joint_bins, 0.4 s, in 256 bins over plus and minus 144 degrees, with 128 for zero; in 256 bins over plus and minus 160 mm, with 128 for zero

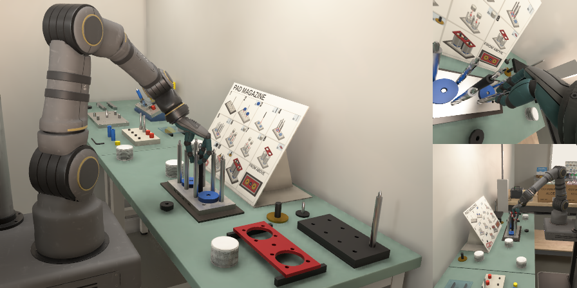R joints -43 3 -5 119 -43 57 99, 405 147 977, -3 -2 -100, 79 -61 -2, 6, tips 12 27 105, 20 44 106, 6 48 106. Torso joints 525. Base. Camera -48 -817 1340, 45 85 -29, 89 -46 3

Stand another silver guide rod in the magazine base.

128 128 128 128 128 128 129 10 127 122 130 128 129 129 128 129 128 128 128 128 128
